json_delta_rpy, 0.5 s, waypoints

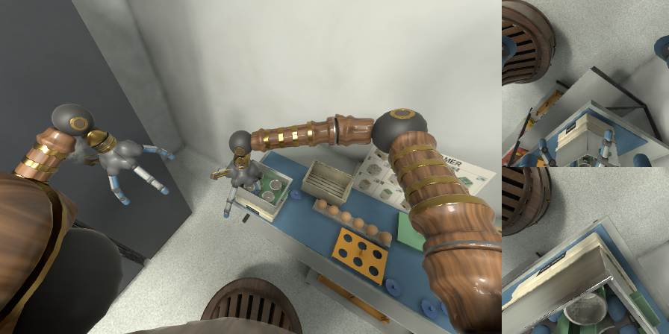R 526 154 960, -1 3 -100, 98 -19 -1, 169, tips 0 -141 158, 140 0 160, 1 47 180, -47 -1 179. L 419 478 1095, 9 -26 -96, 44 88 -20, 195, tips 0 110 179, 110 0 179, 0 -110 179, -110 0 179. Base. Camera 109 21 1686, 59 13 -79, 22 -98 0

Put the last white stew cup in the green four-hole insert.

{"right": {"position": {"x": 0.1, "y": -0.3, "z": -2.2}, "grip": 0.89, "thumb": {"thumb_x": 0.0, "thumb_y": 0.1, "thumb_z": 0.0}, "index": {"index_x": -0.4, "index_y": 0.0, "index_z": 0.2}, "middle": {"middle_x": 0.0, "middle_y": 10.0, "middle_z": 0.0}, "ring": {"ring_x": -10.0, "ring_y": 0.0, "ring_z": 0.0}}, "base": {"forward": -0.1, "left": 0.1, "turn_left": 0.0}}
